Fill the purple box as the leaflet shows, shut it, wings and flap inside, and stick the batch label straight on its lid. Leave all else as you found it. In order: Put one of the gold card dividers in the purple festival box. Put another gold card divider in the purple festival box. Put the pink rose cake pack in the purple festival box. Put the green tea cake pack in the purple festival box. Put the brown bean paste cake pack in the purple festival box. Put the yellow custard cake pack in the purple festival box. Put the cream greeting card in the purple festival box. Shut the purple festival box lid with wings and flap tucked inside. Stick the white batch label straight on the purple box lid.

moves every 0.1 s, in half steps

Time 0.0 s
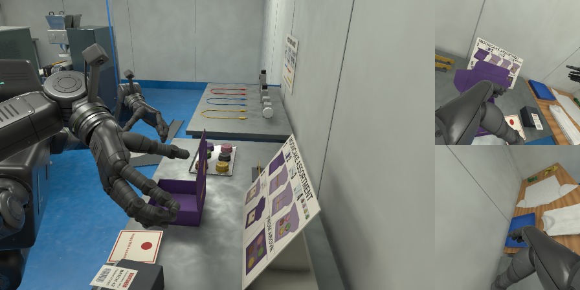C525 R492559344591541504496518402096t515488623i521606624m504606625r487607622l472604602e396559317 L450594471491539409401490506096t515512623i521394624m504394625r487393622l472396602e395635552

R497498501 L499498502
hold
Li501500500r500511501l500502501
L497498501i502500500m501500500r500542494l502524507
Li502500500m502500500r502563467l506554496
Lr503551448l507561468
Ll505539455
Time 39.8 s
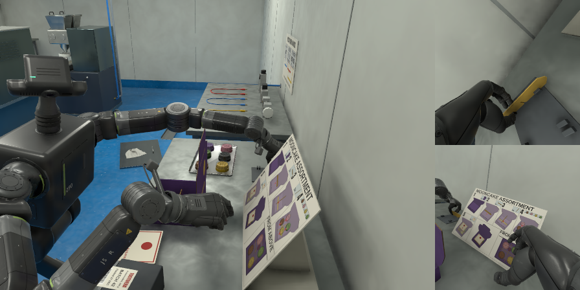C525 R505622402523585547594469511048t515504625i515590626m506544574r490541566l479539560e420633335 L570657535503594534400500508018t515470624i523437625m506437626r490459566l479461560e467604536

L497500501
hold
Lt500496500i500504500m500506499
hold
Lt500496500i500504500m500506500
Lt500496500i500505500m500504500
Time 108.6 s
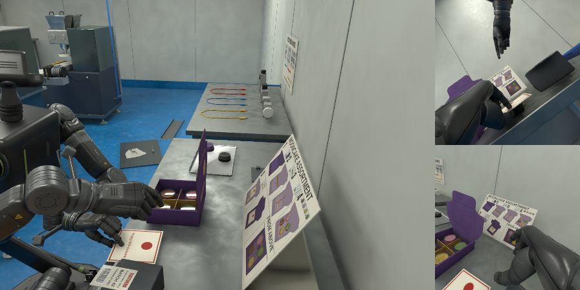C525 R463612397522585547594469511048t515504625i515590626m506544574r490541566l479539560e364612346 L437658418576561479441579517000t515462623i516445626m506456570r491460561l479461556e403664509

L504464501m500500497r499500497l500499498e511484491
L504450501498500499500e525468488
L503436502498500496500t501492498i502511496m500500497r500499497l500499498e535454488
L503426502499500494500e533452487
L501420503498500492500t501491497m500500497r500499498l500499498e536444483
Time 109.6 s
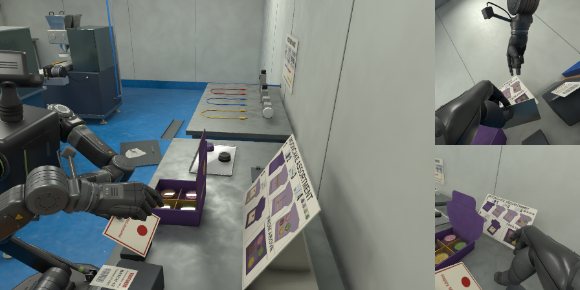C525 R463612397522585547594469511048t515504625i515590626m506544574r490541566l479539560e364612346 L439634418580556478446583516000t515459623i517448625m506455563r490458556l478458551e414648505

L499498502498500499500
hold
hold
L502498518497498493500
L507496536495496487500t502492497i501511495r499499500
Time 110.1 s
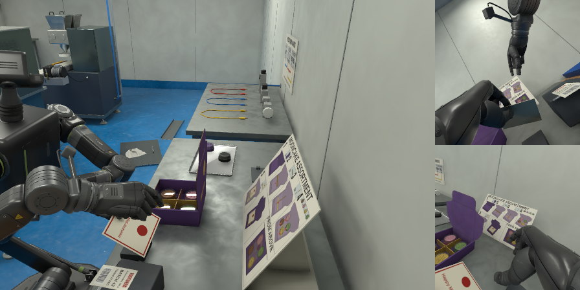C525 R463612397522585547594469511048t515504625i515590626m506544574r490541566l479539560e364612346 L440634419581555478447584514000t515459623i518448625m506455563r490458556l478458551e414648506

L518496566491494477500
L525494590488494472500t502491497e525504583
L533494608485496473500i502511496e527500606
L537490613484498477500e521498614
L541488613485500487500e514496621
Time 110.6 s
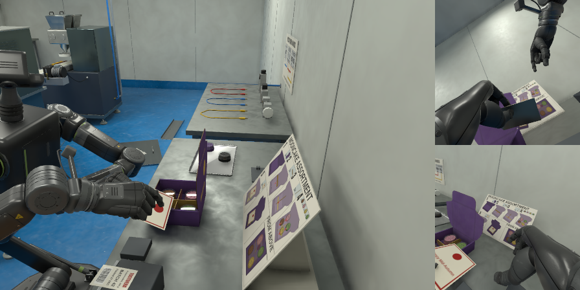C525 R463612397522585547594469511048t515504625i515590626m506544574r490541566l479539560e364612346 L447632440591535476465594503000t516459623i517448625m506455563r490457556l478458551e419650528

L544484613485502494500e506490621
L545482607485502504500e499486614
L544484601486498513500e493484602
L540490583489496516500e489488580
L533498564493496514500e489492558
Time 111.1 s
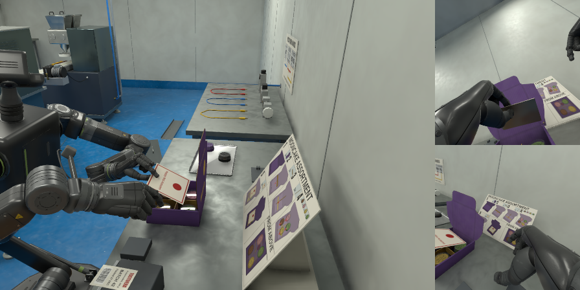C525 R463612397523585547594469511048t515504625i515590626m506544574r490541566l479539560e363612346 L458629465589535472461592492000t516459623i518448625m506455563r490457556l478458551e419646555

L522508539496498509500e491498535
L510510517498498503500e495502514
L504506505
hold
hold
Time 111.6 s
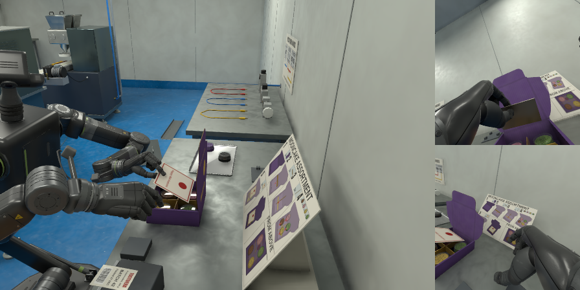C525 R463612397522585547594469511048t515504625i515590626m506544574r490541566l479539560e363612346 L461631470588539472457590490000t516459623i518448625m506455563r490457556l478458551e418646559

hold
L501504503
L503512502
L506522502500502500500
L506530502
L504530501
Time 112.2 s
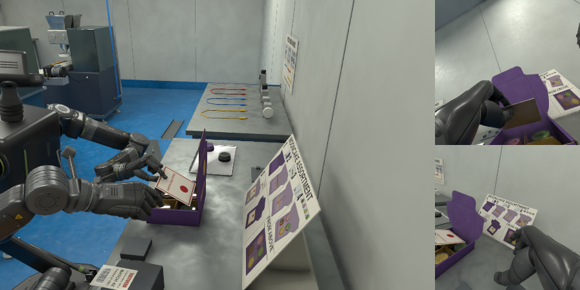C525 R463612397522585547594469511048t515504625i515590626m506544574r490541566l479539560e363612346 L462636470588539472457590490000t516459623i518448625m506455563r490457556l478458551e416648560

L502524501
L499518502e499502502
L499510502t502493498i501509497
L499502502t501498499i500503499
Lt500501500i500499500
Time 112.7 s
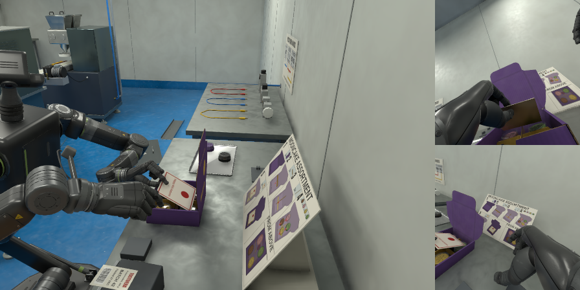C525 R463612397522585547594469511048t515504625i515590626m506544574r490541566l479539560e363612346 L463640470588538472457590490000t516459623i517448625m506455563r490457556l478458551e415649561

Lt500501500i500499500
Lt500502500i500498500
Lt500502500i500498500
Lt500504500i500497500
Lt500503500
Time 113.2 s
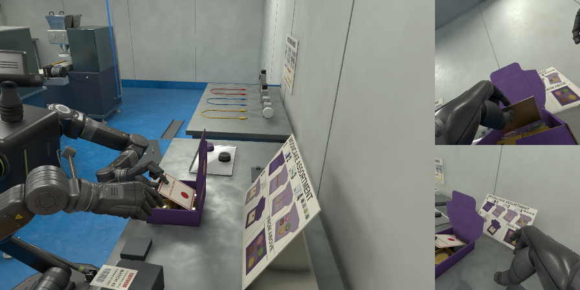C525 R463612397522585547594469511048t515504625i515590626m506544574r490541566l479539560e363612346 L463640470588539472457590490000t515463623i517445625m506455563r490457556l478458551e415649561

hold
hold
L498498503501500498500t500501500i499498500m500500501
L498498503506502499500t500503501i499496500m500501505r500502503l500500503
L498500503510506500500i499496500m500501504r500502506l501502505
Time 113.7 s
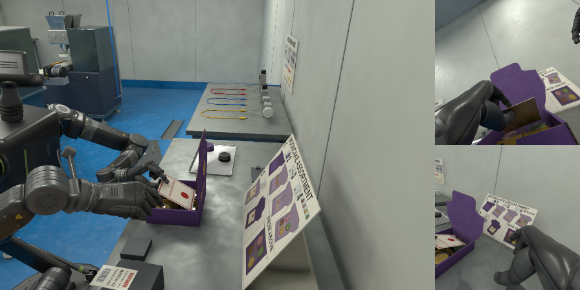C525 R463612397522585547594469511048t515504625i515590626m506544574r490541566l479539560e363612346 L463640470588539472458590492002t515465624i517442625m506456565r490458557l478458551e415649561

L498500503519512501500t500503501i499497500m500501507r500501504l501503506
L495500504526516501500t500504500i499497500r500500502l500501503
L493502503527516504500t500509500i499492500m500500505r500500502l500500502
L492508502524512511500t500503500i499498500l500500502
L487510501516506519500t500506500i499494500m500500502r500500502e509474508
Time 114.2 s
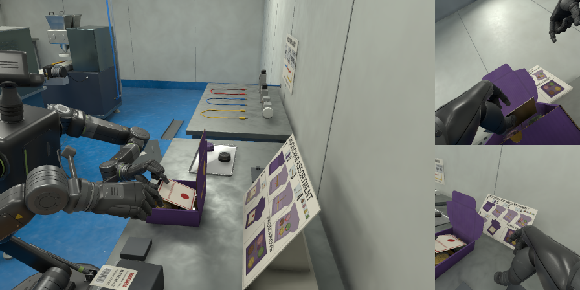C525 R463612397522585547594469511048t515504625i515590626m506544574r490541566l479539560e363612346 L462642470583547471455588514013t515473624i515434626m506456573r490459562l478460557e416643568

L483506500512502521500t500506500i500494500r500500502
L476498503507500517500m500500501r500500502l501500501
L469488503504500512500t500501500i500499500r500500502
L466478503502500508500
L468472504501500506500t500498500r500500501l500501501
